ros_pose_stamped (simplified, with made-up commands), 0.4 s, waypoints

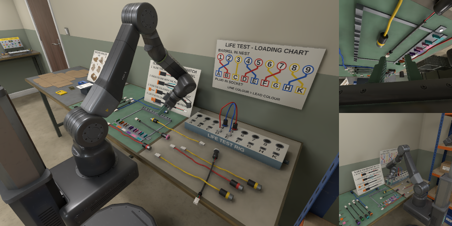R 487 35 104, -31 57 -76, -88 -48 0, 35. Base. Camera -145 -575 605, 65 56 -51, 64 -76 -2
pose: {position: {x: 0.4866, y: 0.0347, z: 0.1044}, orientation: {x: -0.807, y: 0.479, z: 0.295, w: 0.177}}
gripper: {position: 0.0352}
base: {forward: 0.0000, left: 0.0000, turn_left: 0.000}

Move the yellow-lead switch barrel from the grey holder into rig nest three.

pose: {position: {x: 0.4928, y: 0.0482, z: 0.0914}, orientation: {x: -0.666, y: 0.641, z: 0.274, w: 0.264}}
base: {forward: 0.0001, left: -0.0001, turn_left: 0.000}
